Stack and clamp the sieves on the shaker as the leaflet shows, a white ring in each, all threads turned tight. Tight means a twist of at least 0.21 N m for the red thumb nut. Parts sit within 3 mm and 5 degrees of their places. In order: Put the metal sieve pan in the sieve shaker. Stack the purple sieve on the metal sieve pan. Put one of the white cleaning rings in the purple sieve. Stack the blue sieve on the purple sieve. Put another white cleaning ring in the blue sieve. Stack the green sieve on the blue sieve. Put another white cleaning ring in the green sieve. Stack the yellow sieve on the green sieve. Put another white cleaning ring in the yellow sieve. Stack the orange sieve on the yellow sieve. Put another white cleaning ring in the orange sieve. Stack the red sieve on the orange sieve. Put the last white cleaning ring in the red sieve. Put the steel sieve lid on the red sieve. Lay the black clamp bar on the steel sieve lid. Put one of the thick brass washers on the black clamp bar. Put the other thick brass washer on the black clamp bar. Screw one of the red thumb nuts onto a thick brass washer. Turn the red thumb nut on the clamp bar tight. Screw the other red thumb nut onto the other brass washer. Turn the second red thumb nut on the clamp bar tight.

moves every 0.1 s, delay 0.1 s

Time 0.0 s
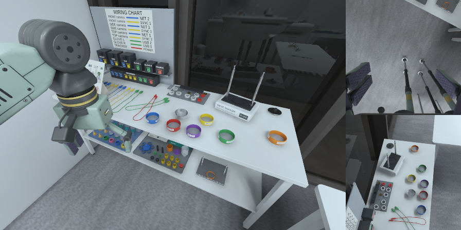C538 R458576311500600500600500496120e420546235 E502538

hold
B502501499
B506505496
B513510492
B520515488
B526520485
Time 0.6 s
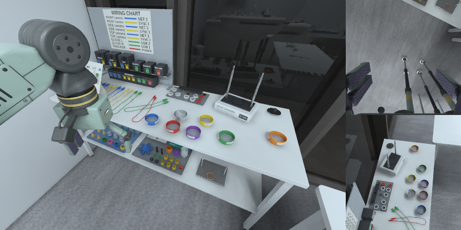C538 R458576311500600500600500496120e420546234 E502538

B532524482
B537528478
B541531475
B546534473
B549537471
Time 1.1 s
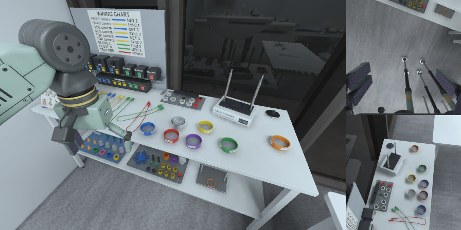C538 R458576311500600500600500496120e421546232 E502538

B552539470
B554540468
B554539468
B554539468
B555540468
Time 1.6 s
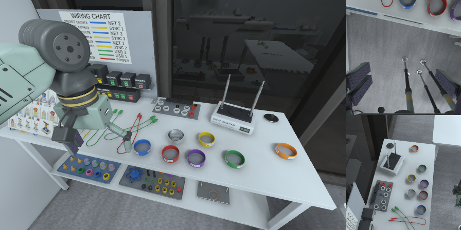C538 R458576311500600500600500496120e421546231 E502538

B553540469
B550538470
B548536471
B544533474
B541530476
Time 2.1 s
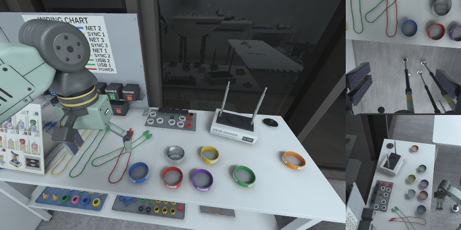C538 R458576311500600500600500496120e421546232 E502538

B535526479
B530522482
B525519485
B518514489
B512509493
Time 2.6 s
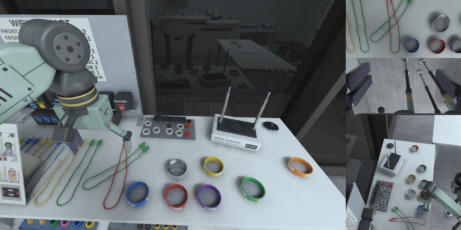C538 R458576311500600500600500496120e421546233 E502538

B506505497
hold
hold
hold
hold
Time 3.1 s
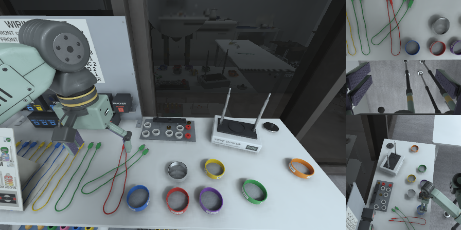C538 R458576311500600500600500496120e420546235 E502538

hold
hold
R507508504500498500476
R515517508500495500500
R524526512500492500500
R530532516500490500500
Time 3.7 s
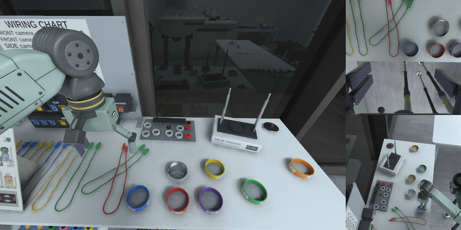C538 R461580313500600500600500500115e420545237 E502538

R534536518500488500500e497504534
R535537519501486500500e498506537
R536539519501485500500e499509542
R535537519501485500500e501512545
R536538519501485499500e504511545
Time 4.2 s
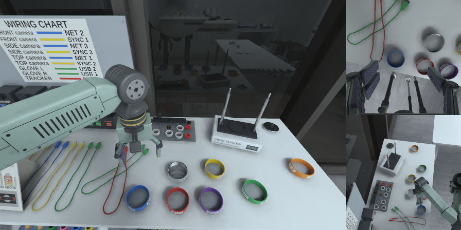C538 R479599322499600499597501524096e419547256 E502538

R536539519501485499500e506519549
R536538519501485500500e509518549
R535537519501486500500
R531532516501489500500
R525526513501491499500
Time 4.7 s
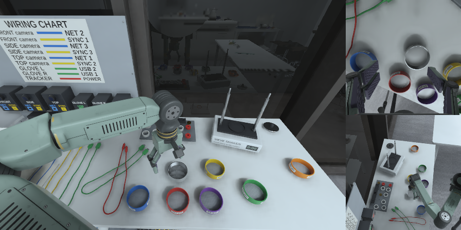C538 R499621333499600499587501550096e425554283 E502538

R518519510501494499500
R511511507501497500500
R506506504501498500500
R503504502
R501502501
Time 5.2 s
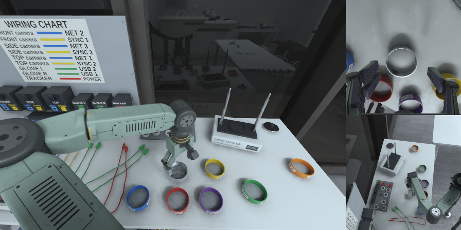C538 R508630338499600500581501559096e430556294 E502538

hold
hold
E502500
E517499
E546498
E580496
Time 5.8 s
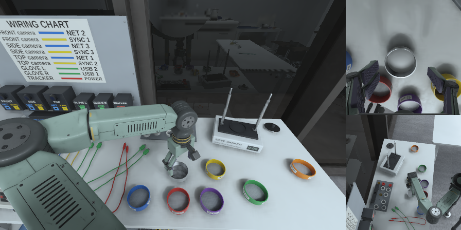C538 R510631338500600500582500557096e431556296 E503538

E610495
E627494
E630494
E619495
E594496
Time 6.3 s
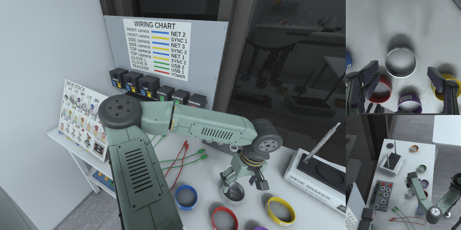C536 R567631316500600501600500505096e478557323 E536537

E558498
hold
hold
hold
hold
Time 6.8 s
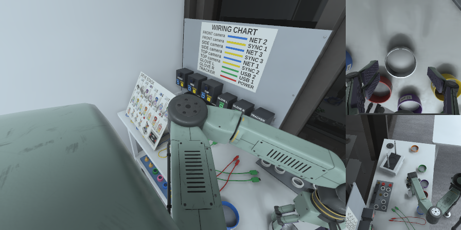C536 R593631290500600501596500471096e511557325 E555536

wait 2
E499500
E487501
E461503
E428506
E397509
E372512
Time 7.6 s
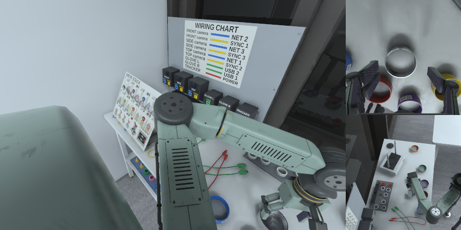C536 R583631301500600501599500485096e497557326 E547537

E358513
E356513
E365512
E386510
E416507
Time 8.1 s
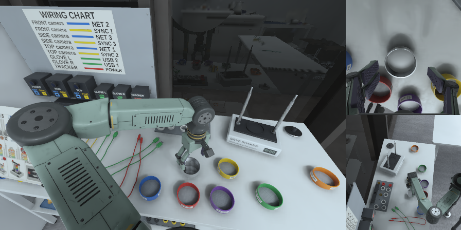C540 R514630338500600500584500555096e433555298 E505540

E451504
hold
hold
hold
hold
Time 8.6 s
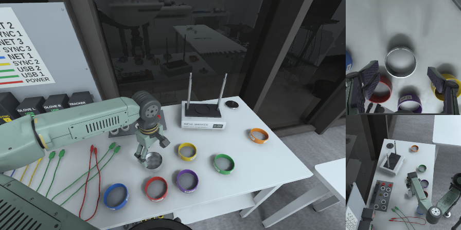C542 R481629337499600500564500577096e416555276 E488542

hold
hold
R499509498500500499500
R497518496
R497522497
R499522498
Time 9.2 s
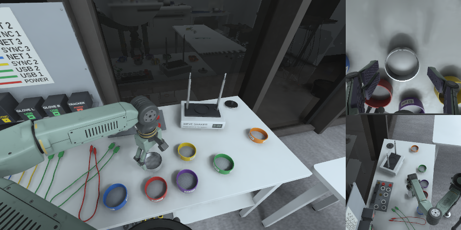C542 R480634336500600500564500577096e415557275 E488542

R500518499
R500511500
R500505500
hold
hold
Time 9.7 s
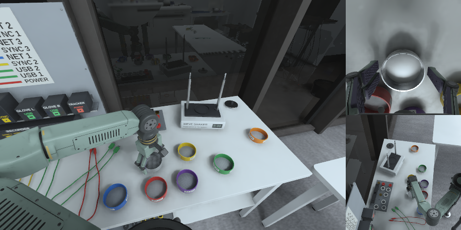C542 R480641335500600500564500577096e415561276 E488542

R500500500500500500480
hold
hold
hold
hold
hold
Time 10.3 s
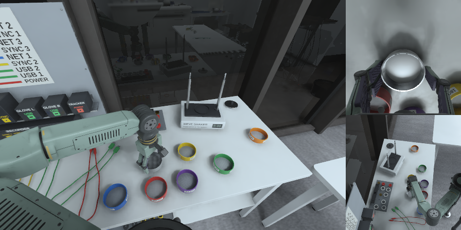C542 R480641335500600500564500577081e415561276 E488542

R499500500500500500494
hold
R500500500
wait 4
R500491500
R500481500
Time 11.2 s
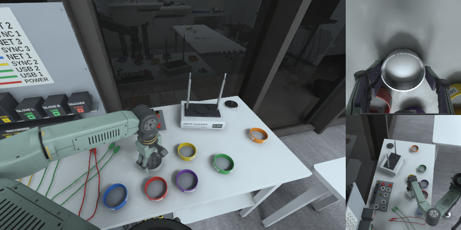C542 R480641335500600500564500577080e415561276 E488542

R500474500
R501471502
R507475508
R516482517
R526488527
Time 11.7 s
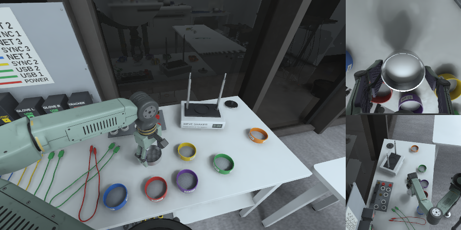C542 R481628337501600500564499577080e416555275 E488542

R534492535
R537493538
R538493539
R537493538
R537493538
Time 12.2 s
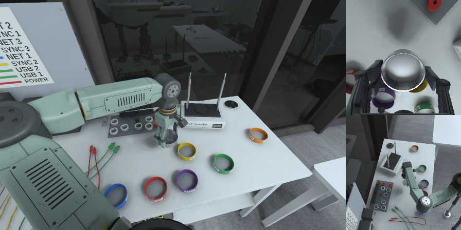C542 R499623355500600499564500577080e430553299 E488542

R538493540
R537493539
R537493539
R538493539
R537494538
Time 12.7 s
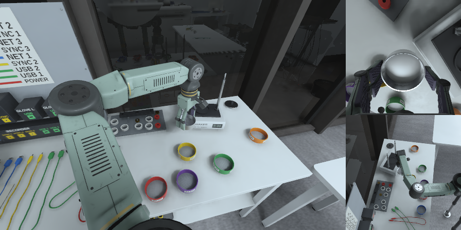C542 R520619377500600499564500577080e451554319 E488542

R537494539
R532495534
R527495529
R518496520
R510498512
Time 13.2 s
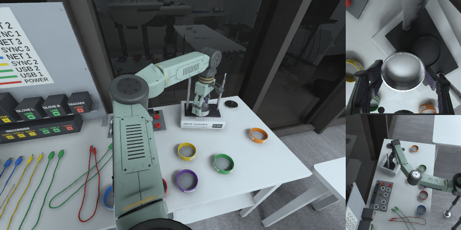C542 R539616396500600499564500577080e476558331 E488542

R505499507
R503499504
hold
hold
R500500500
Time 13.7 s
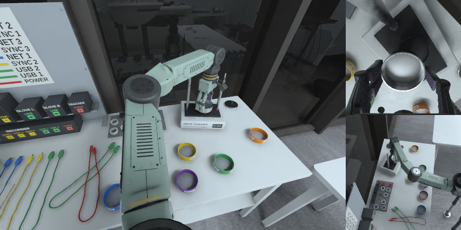C542 R542616400500600500564500577080e481558333 E488542

hold
R500500501
R500503508
R500508516
R499512520
R499513520
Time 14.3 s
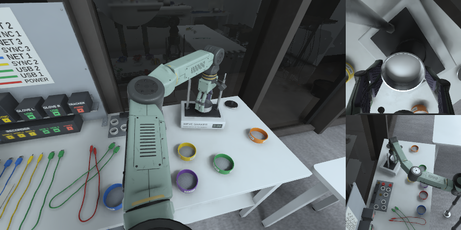C542 R542618403501600500564500577080e485560334 E488542

R499512513
R500510504
R500509500
R500507500
hold
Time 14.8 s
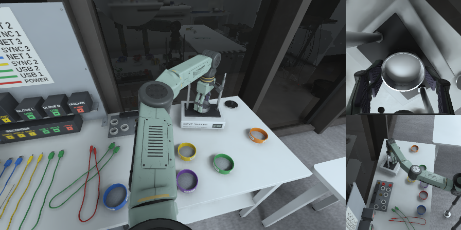C542 R542624409500600500564500577080e489565335 E488542

hold
R500502500500500500513
hold
hold
hold
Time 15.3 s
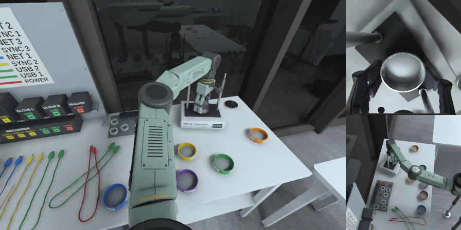C542 R542625409500600500564500577088e489565335 E488542

R500499500
hold
R500495500
R500488500
R500482499500500500503
